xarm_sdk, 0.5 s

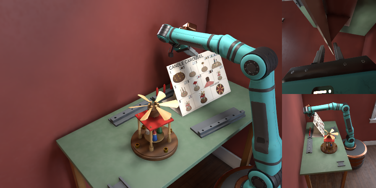R 678 -158 271, -45 -62 -64, 86 -11 -50, 29. Camera -178 1022 961, 63 -55 -56, -68 -74 -4
arm.set_servo_cartesian([678.4, -158.3, 271.5, -142.2, 35.4, 106.8])
arm.set_gripper_position(227)

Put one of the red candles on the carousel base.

arm.set_servo_cartesian([668.4, -172.3, 257.4, -142.2, 35.4, 106.8])
